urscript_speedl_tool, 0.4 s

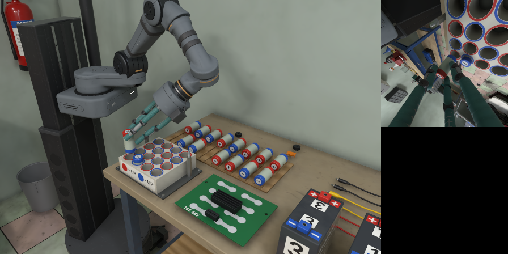R -180 432 775, -74 67 -4, 67 74 6, 38. Base. Camera 563, 0 46 89, 100 0 0

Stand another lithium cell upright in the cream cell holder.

speedl(in_tool([-0.004, 0.021, 0.029, 0.03, -0.02, 0.03]), a=5)
rq_move(200)
set_base([0.000, 0.000, 0.000])
